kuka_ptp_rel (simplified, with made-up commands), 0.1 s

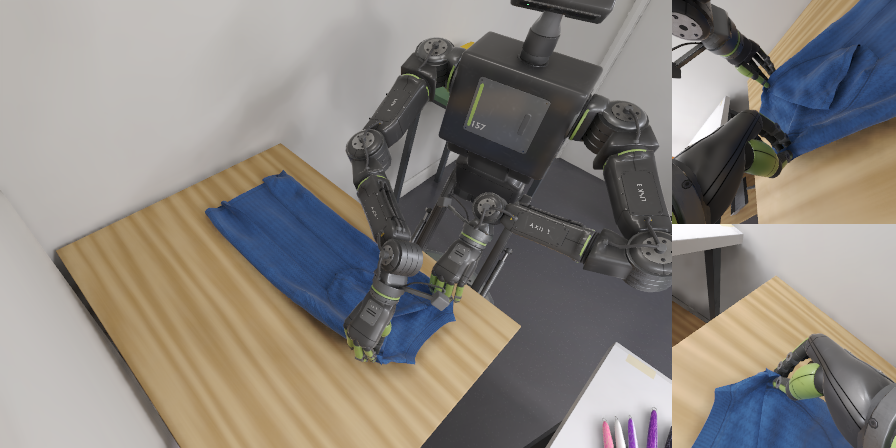R joints 70 2 -75 53 38 -65 64, 649 26 69, -3 13 -99, 99 -11 -4, 1, tips 16 37 125, 22 53 126, 9 53 126, -13 48 123, -28 49 109. L joints 77 32 -103 124 29 -85 87, 421 74 70, 7 12 -99, -98 19 -4, 0, tips 15 -43 122, 22 -58 125, 5 -57 125, -12 -51 121, -28 -53 109. Torso joints 430. Base. Camera 1034 146 875, -58 -36 -74, -58 81 6

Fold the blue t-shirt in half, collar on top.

R: PTP_REL {A1 0.13, A2 0.43, A3 0.77, A4 1.11, A5 0.12, A6 -0.01, A7 0.80}
R: GRIP(0.0)
L: PTP_REL {A1 1.08, A2 -0.15, A3 0.45, A4 0.29, A5 1.53, A6 -1.43, A7 -1.13}
